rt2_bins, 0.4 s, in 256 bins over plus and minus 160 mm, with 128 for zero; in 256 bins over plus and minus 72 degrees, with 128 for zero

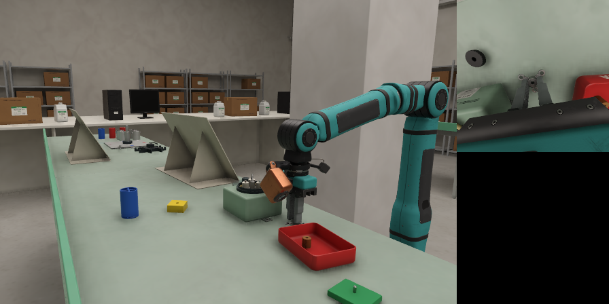R 581 57 919, 0 0 -100, -12 99 0, 18. Camera 1079 773 1248, -38 -91 -17, -92 39 0

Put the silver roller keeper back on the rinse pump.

0 135 115 179 128 128 128 254
